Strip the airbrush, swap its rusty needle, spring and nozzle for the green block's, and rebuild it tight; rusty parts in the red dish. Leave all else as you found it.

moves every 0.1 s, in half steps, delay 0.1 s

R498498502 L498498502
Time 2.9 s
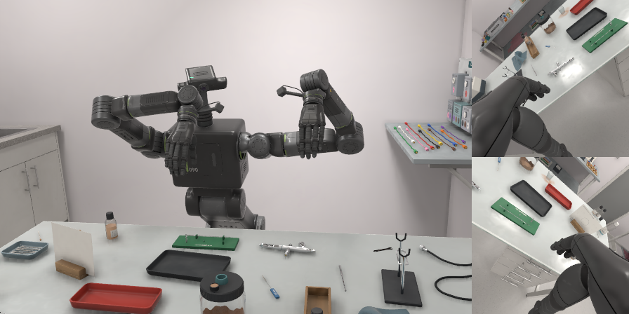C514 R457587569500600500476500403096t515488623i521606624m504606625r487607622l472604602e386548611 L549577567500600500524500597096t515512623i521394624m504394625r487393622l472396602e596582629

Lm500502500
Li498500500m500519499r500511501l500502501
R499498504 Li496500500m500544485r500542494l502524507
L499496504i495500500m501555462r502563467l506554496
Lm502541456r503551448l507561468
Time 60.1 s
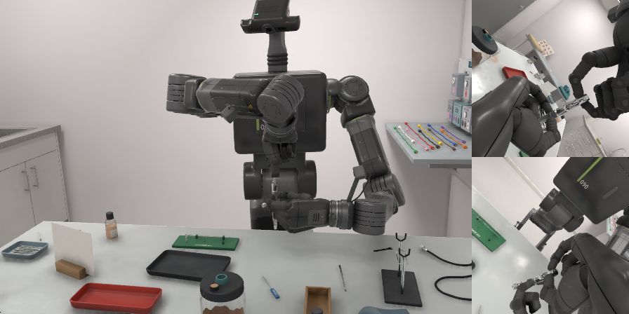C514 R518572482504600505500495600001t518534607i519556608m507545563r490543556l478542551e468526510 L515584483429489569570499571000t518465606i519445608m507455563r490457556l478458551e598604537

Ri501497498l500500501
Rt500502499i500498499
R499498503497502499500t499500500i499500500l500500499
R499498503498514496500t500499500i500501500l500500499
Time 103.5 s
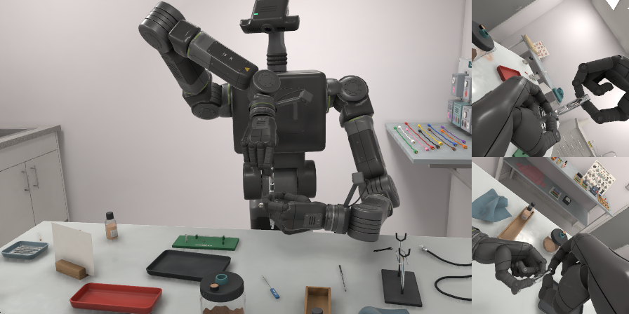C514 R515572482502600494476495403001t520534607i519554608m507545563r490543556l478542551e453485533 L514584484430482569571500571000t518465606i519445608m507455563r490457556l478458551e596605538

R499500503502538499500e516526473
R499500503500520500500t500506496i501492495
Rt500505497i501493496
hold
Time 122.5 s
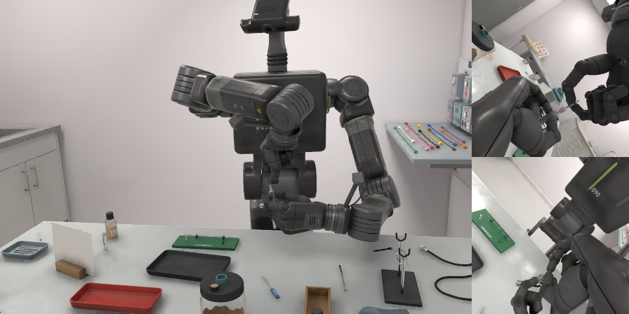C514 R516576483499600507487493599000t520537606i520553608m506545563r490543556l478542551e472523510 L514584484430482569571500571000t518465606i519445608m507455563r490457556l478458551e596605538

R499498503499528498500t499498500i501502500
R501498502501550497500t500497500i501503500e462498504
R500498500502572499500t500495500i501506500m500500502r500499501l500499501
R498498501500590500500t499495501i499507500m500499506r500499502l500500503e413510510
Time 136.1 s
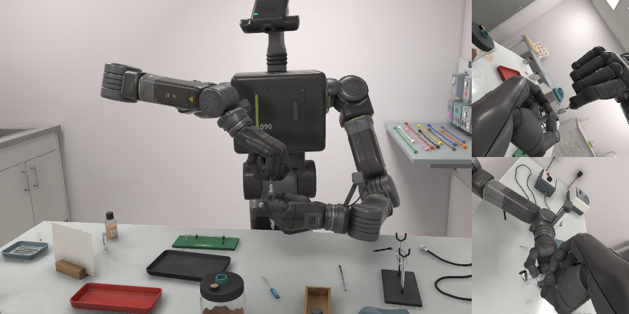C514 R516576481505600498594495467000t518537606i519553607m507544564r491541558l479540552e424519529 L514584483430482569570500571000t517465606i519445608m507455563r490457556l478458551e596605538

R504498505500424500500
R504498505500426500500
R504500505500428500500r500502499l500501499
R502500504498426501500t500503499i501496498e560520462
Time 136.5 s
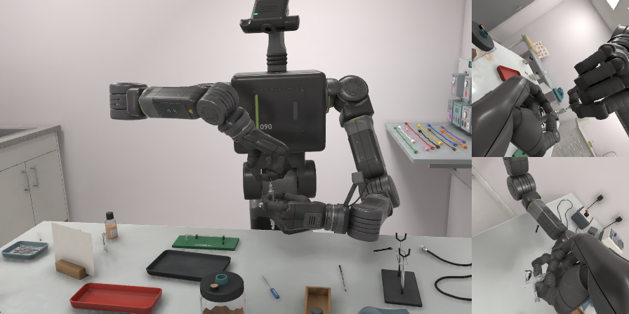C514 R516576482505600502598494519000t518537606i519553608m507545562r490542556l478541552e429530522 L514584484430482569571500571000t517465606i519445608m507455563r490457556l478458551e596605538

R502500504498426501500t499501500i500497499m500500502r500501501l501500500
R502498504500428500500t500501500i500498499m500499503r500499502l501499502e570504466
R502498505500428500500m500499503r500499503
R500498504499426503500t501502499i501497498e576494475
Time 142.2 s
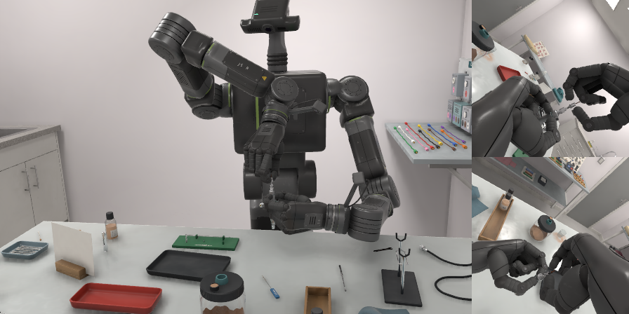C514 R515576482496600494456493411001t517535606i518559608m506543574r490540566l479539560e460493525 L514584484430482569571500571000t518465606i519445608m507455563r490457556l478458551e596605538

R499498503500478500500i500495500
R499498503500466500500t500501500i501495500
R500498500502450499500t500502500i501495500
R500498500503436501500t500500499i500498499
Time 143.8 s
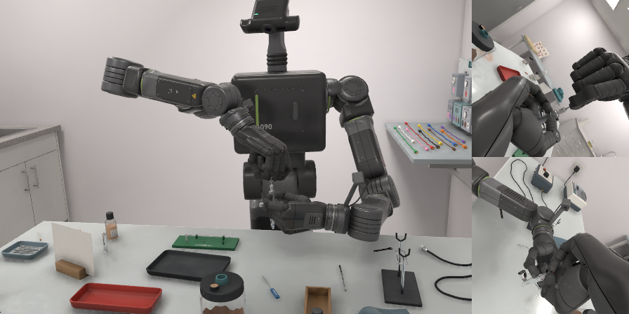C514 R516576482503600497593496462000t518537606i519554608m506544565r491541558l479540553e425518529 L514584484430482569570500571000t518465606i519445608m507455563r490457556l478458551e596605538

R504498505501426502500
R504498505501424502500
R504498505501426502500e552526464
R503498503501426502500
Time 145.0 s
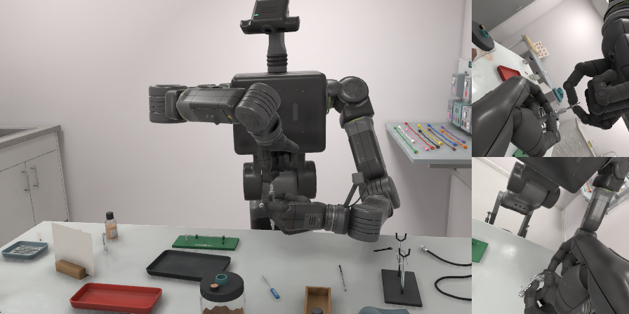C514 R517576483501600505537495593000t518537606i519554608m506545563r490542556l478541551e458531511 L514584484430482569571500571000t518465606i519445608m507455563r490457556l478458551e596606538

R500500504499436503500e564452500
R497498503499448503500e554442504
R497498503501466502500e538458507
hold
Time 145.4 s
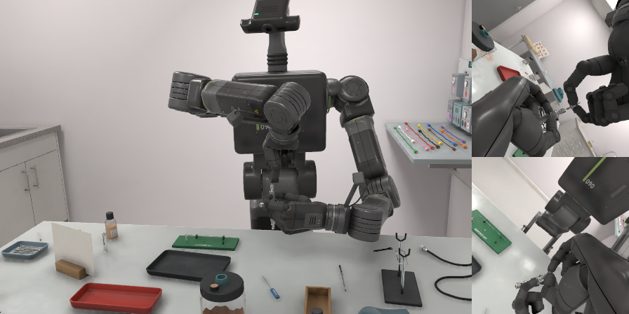C514 R517576483497600505493495600000t518537606i519554608m506545563r490542556l478541551e471524510 L514584484430482569571500571000t518465606i519445608m507455563r490457556l478458551e596605538

Lt504480489i505521482
hold
hold
R499498503501502502500t500503499i501496498r500501500
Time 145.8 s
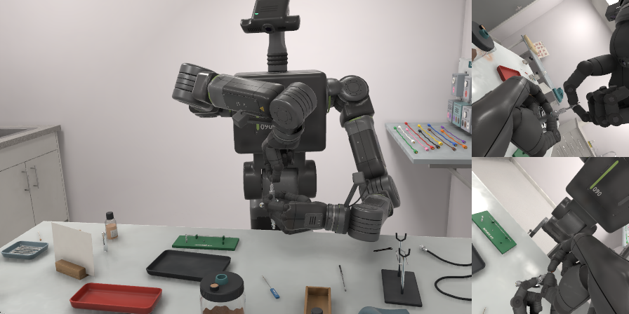C514 R517576483497600505486494599000t518537606i519554608m506545563r490542556l478541551e473522511 L514584484430482569571500571000t518465606i519446608m507455563r490457556l478458551e596605538

R501498502503506501500t500501500i500499500r500501500e509498500
R501498502503518501500t500499500i500501500r500499500e500498500
R501498502500534500500t500498500i500502500r500499500
R501500502497558499500t500497500i500503500
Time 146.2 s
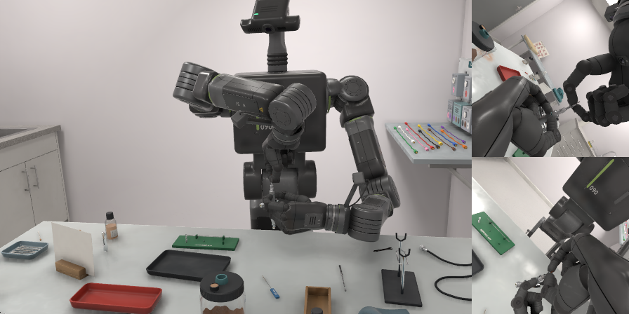C514 R517576483496600507492493599000t518537606i519554608m506545563r490542556l478541551e474521511 L514584484430482569571500571000t518465606i519446608m507455563r490457556l478458551e596605538

R498500501497578499500t500497501i499503500
R498498501497594499500t500495501i499506500m500499503r500500502l500499502e404514510
R498498501498602501500t500496500m500500506l500499504e388524519
R497496499497606499500t500498500m500499507r500499506l500499503
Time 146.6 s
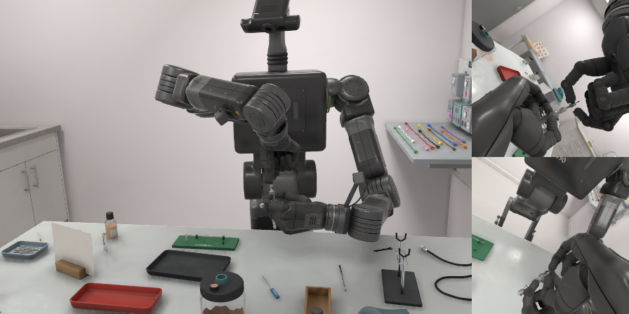C514 R517576483499600506542495591003t518533607i518558608m506544564r490541557l478541552e460522512 L514584483430482569571500571000t519465606i519446608m507455563r490457556l478458551e596605538

R497496499496606500500t500501500i500502500m500500506r500499504l501499505
R498496501496608500500m500500505
R499496503496608500500m500500502r500500502l501499504e416464553
R498496501496604500500m500500502r500500502l500500502
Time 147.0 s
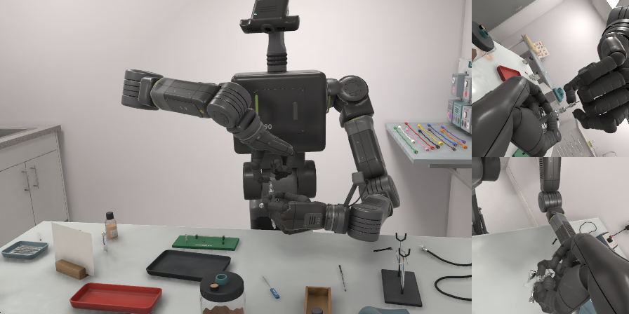C514 R517576482502600504593497537006t518532607i518562608m506544572r490540562l479539557e437522519 L514584483430482569571500571000t519465606i519446608m507455563r490457556l478458551e596605538

R500496500496600500500r500500502e466418552
R501498502497588499500r500500502
R502496504497576499500m500500501r500500502e534386542
R503498503497572499500
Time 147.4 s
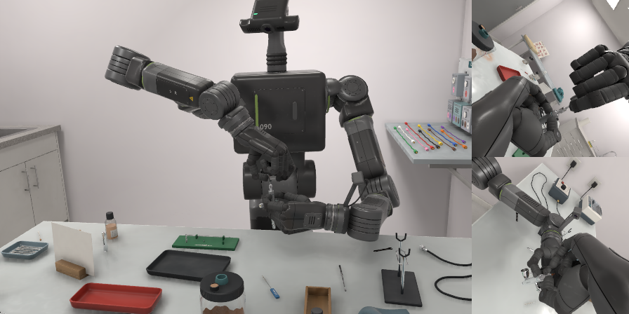C514 R516576482503600499595497468006t518532606i518562608m506543574r490540564l478539559e430507530 L514584484430482569571500571000t519465606i519446608m507455563r490457556l478458551e596605538

R503496501498560501500
R501496502498546501500e599402535
R499498503498536501500e573438527
R497498503500534500500e547466516
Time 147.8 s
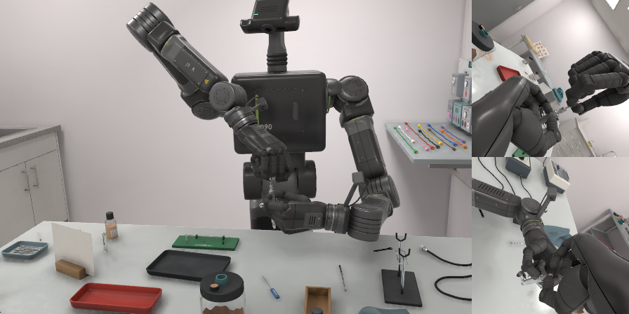C514 R516576482502600497573497432006t518532606i518562608m506543574r490540566l479539559e447483538 L514584484430482569571500571000t519465606i519446608m507455563r490457556l478458551e596605538

R496500502500534500500e522488505
R498498501500534500500e500502496
R501498502498540501500e485518485
R501498502498564501500e489528474
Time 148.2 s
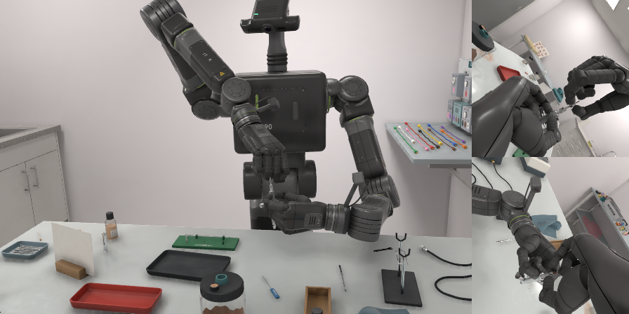C514 R516576482500600496555497417006t518532606i518562608m506543574r490540566l479539559e452479540 L514584484430482569571500571000t519465606i519446608m507455563r490457556l478458551e595605538

R499498503496586500500e504538461
R499496503496600500500e526542449
R500496504496602502500e551538447
R502498505498588501500e553538452
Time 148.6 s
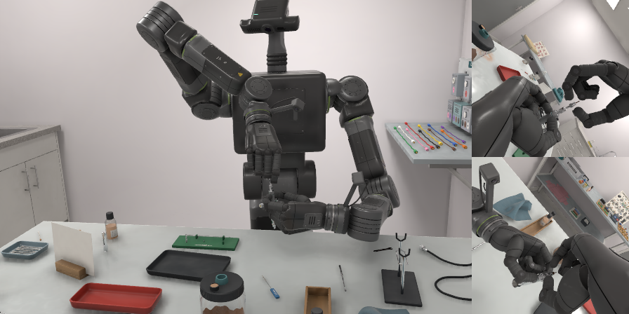C514 R515576482498600495503495400006t518532606i518562608m506543574r490540566l479539559e453486532 L514584484430482569571500571000t519465606i519446608m507455563r490457556l478458551e596605538

R502500505498566501500e540538462
R501500506501538502500
R498498505501514502500
hold
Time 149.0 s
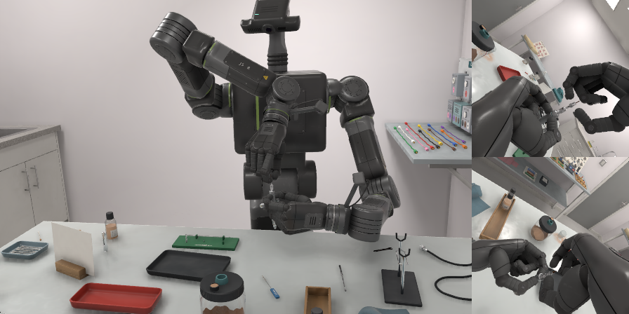C514 R516576482495600495456493411006t518532606i518562608m506543574r490540566l479539559e461493525 L514584483430482569571500571000t519465606i519446608m507455563r490457556l478458551e596605538

hold
hold
Ri500499500
R496498502499498494500t500505500i501495500
R494498501500496489500
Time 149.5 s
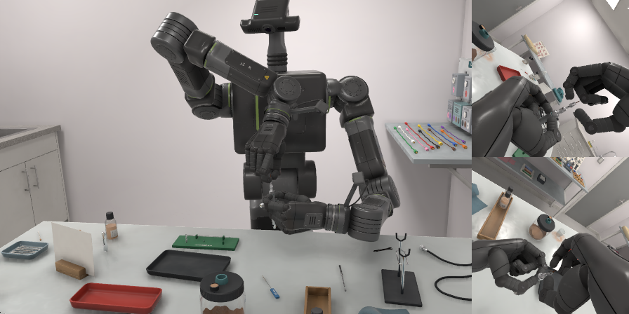C514 R515576483494600495455493411006t518532606i518562608m506543574r490540566l479539559e461492525 L514584484430482569571500571000t519465606i519446608m507455563r490457556l478458551e596605538

R494498501500494489500i501495500
R496498502500490496500i500495500
R498498501500478500500i500495500
R500498500498466501500t500501500i500495500
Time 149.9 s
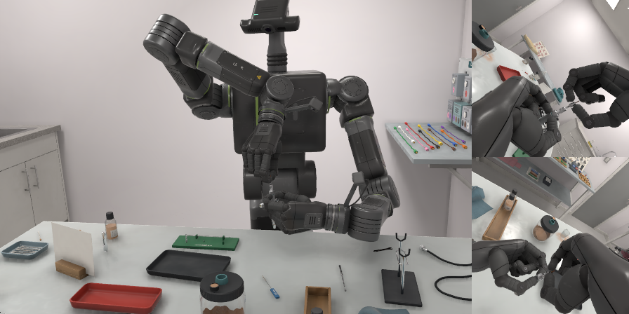C514 R515576482501600495459496409000t518537607i519556608m506543574r490540566l479539559e456493525 L514584484430482569571500571000t519465606i519446608m507455563r490457556l478458551e596605538

R500498500497448499500t500499499i500499499
R499498503497434499500t500502498i500498498m500500498r500500499l500500499
R499498503499428498500t501504497i501496497m500500497r500500497l501500497e426520520
R500498500497428499500m500500497
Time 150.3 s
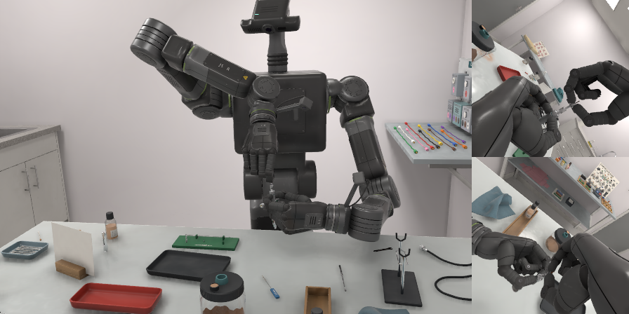C514 R515576482502600495492495400000t518536606i519554608m506543574r490540566l478539559e446496527 L514584484430482569571500571000t519465606i519446608m507455563r490457556l478458551e596605538

R500498500497428499500t500505498i501495498m500500497r500500497
R501498502497428499500m500500497r500500497l501500498e445522520
R503498501500430500500m500500497l501500498
R503498503498432501500m500500497r500500497l500500498
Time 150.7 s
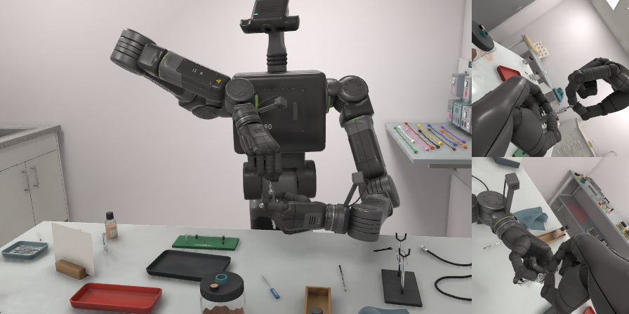C514 R515576482505600495543494410000t518537606i519553608m506544570r490540562l479539556e432500532 L514584484430482569571500571000t519465606i519446608m507455563r490457556l478458551e596605538

R503500501497434499500m500500497r500500497l500500498
R503498501497438499500e464566492
R503498501497436499500m500500497r500501498l500501498e461600482
R501498502497432499500
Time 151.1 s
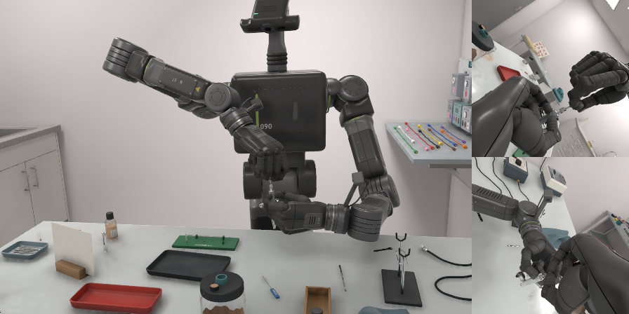C514 R516576482507600497578493438000t517537606i519553608m507544566r490540559l479539553e426507532 L514584484430482569571500571000t519465606i519446608m507455563r490457556l478458551e595605538

R501498502497428499500
R504498505497426499500t501505498i501495497m500501498r499501499l500501499
R505498506497424499500
R504498505497426499500
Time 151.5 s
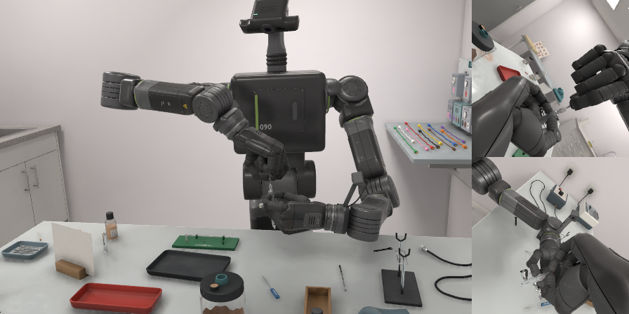C514 R516575482509600500598491483000t517537606i519553608m507544564r490541557l479540552e424525527 L514584483430482569571500571000t519465606i519446608m507455563r490457556l478458551e596605538

R503498503497426499500r500501499l500501499e551526462 Lt501480489
R503498503496426502500
R502498505496426502500
R502500505498426501500
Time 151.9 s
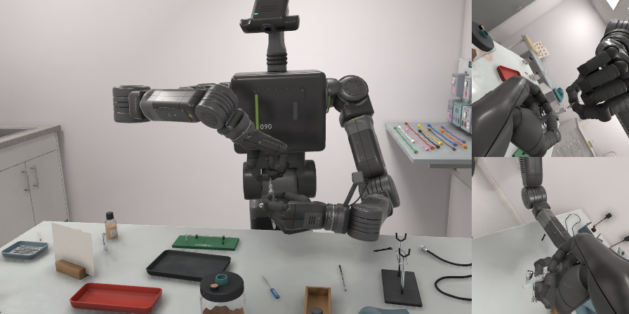C514 R516575482509600503593491535000t517537606i519553608m507545563r490542556l478542551e434532520 L514584484430482569571500571000t518465606i519446608m507455563r490457556l478458551e596605538

R502498504498428501500e572504470
R502498504497428499500
R500498504498428501500e577488477
R500498504498426501500
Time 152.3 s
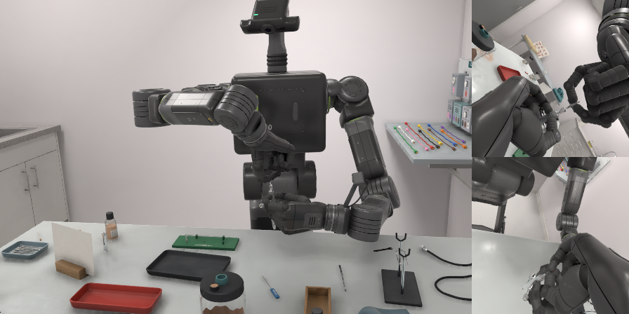C514 R516576483507600506563491577000t517537606i519553608m507545563r490542556l478542551e448534513 L514584484430482569571500571000t518465606i519446608m507455563r490457556l478458551e596605538

R500498504496426502500e578488483
R500500504498428501500e570486491
R500498504497432499500e564464496
R498498505497444499500e551450501
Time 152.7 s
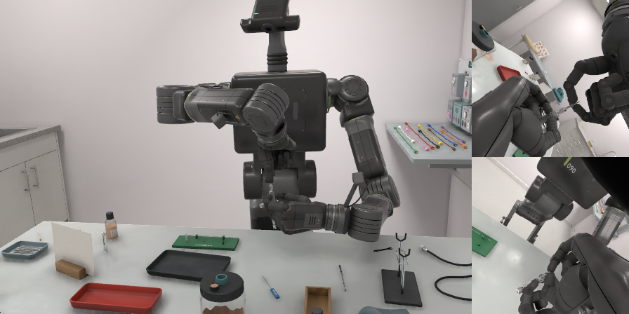C514 R516575483504600507515493599000t517537606i519553608m507545563r490542556l478542551e463531510 L514584484430482569571500571000t518465606i519445608m507455563r490457556l478458551e596605538

R497498503498462501500e537456505
R497496503498482501500
hold
R498500501500500500500
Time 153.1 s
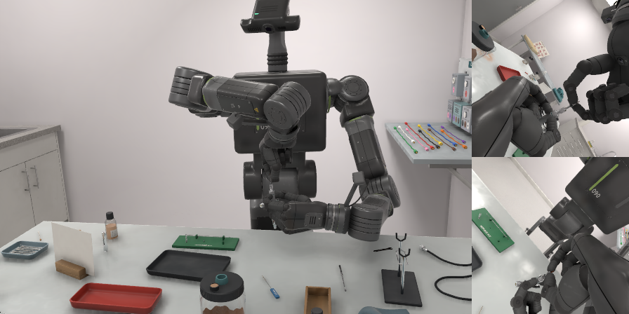C514 R516575483502600507486494599000t517537606i519553608m507545563r490542556l478542551e471523510 L514584484430482569571500571000t518465606i519445608m507455563r490457556l478458551e596605538

hold
R499498503
hold
hold
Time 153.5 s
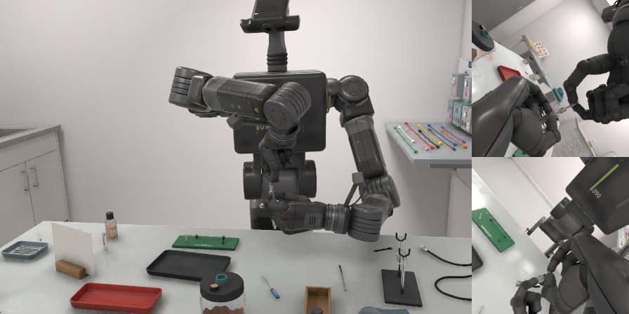C514 R516575483502600507486494599000t517537606i519553608m507545563r490542556l478542551e471523510 L514584483430482569571500571000t518465606i519445608m507455563r490457556l478458551e596605538

hold
R500498504
hold
hold
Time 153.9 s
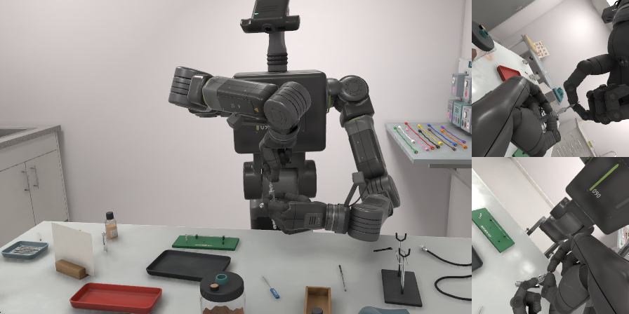C514 R516575483502600507486494599000t517537606i519553608m507545563r490542556l478542551e471523510 L514584484430482569571500571000t518465606i519446608m507455563r490457556l478458551e596605538

hold
R499498503497502499500t501502499i500497498r500501500
R499498503497506499500t500501500i500499500r500501500
R497498503497518499500t500499500i500501500r500499500
R499500503500534500500t500498500i500502500r500499500e476496504
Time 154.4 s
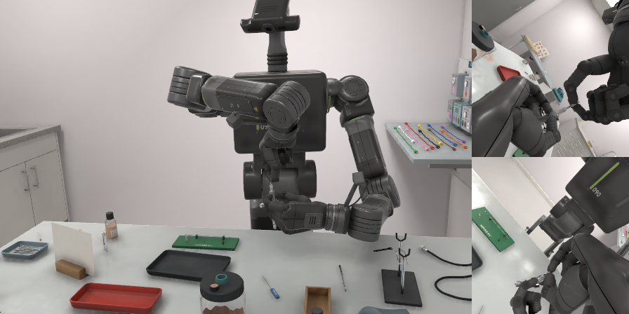C514 R516575483502600505488495599000t517537606i519553608m507545563r490543556l478542551e470523510 L514584484430482569571500571000t518465606i519445608m507455563r490457556l478458551e596605538

R499500503502556499500t500497500i500503500
R501498502502576499500t500497500i500503500
R498498501501594497500t500495500i499507500m500499504r500499502l500499501
R497498499503602497500m500499506r500499506l501498505e391524525
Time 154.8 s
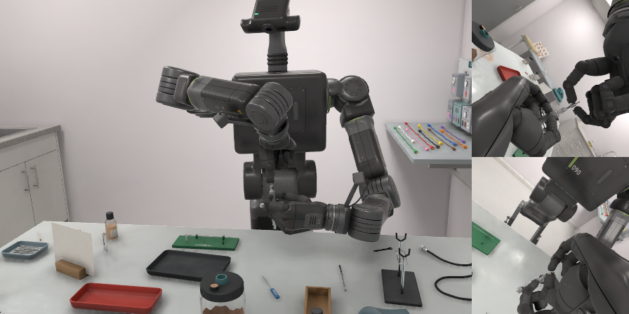C514 R516576483504600505525495597001t517534606i519556608m507545563r490542556l478542551e461523512 L514584483430482569571500571000t518465606i519445608m507455563r490457556l478458551e596605538

R497496499503606497500t500499500m500500506r500499505l500499504
R498496501504606498500m500500506l501498504
R498496501504608498500m500500506r500500502l500499504e405480551
R500498500503608497500r500500502l501499504
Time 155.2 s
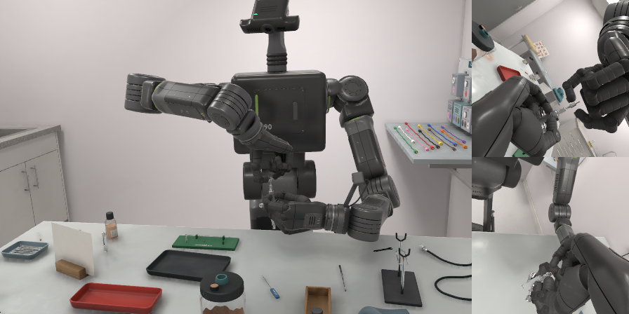C514 R516576483507600502584493554007t517531606i518562608m507544569r490540561l478540555e439525518 L514584483430482569571500571000t518465606i519445608m507455563r490457556l478458551e596605538

R500498500501604497500r500500502e439446555
R499496503501600497500r500500502
R501496502502590499500r500500502l500500501e499396547
R503496503502580499500r500500502
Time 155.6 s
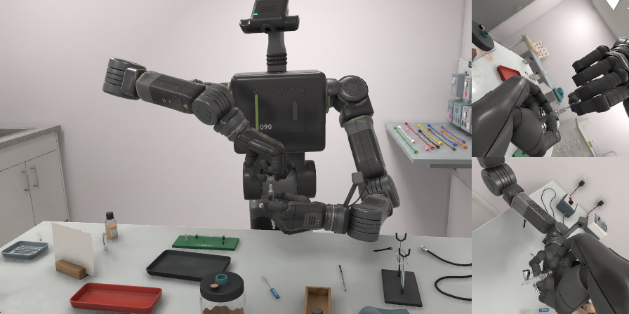C514 R516576482508600498598491483006t517532606i518562608m507544574r490540564l479539559e426514529 L514584484430482569571500571000t518465606i519445608m507455563r490457556l478458551e596605538

R503498503502574499500
R501496502501556497500
R498496501500536500500e583414529
R498498501500526500500e549460516
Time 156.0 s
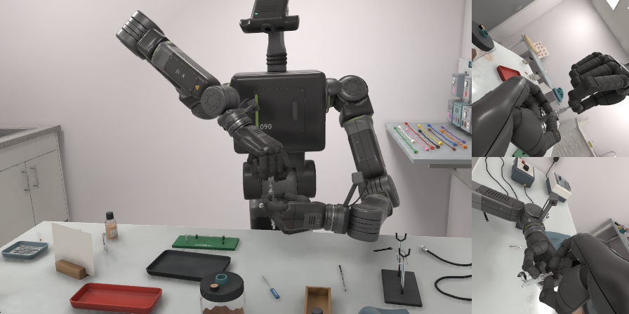C514 R516576482508600495577491437006t517532606i518562608m507544574r490540566l479539560e440487537 L514584484430482569571500571000t518465606i519445608m507455563r490457556l478458551e596605538

R499498503502524499500e526482508
R499500503502524499500
R499496503500524500500
R501496502500522500500
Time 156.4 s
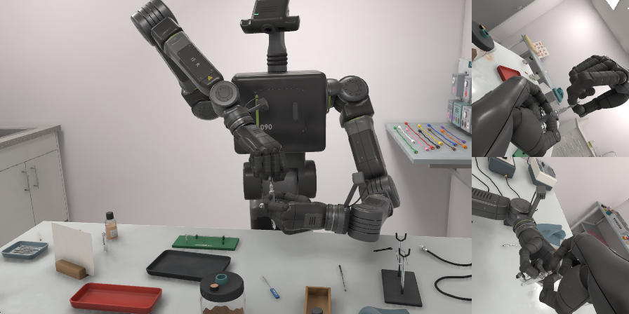C514 R515576482507600495565492425006t517532606i518562608m507544574r490540566l479539560e447481540 L514584483430482569571500571000t518465606i519445608m507455563r490457556l478458551e595605538

R501498502500522500500
R501498502500524500500
R499498503502538499500
R499498503502570499500
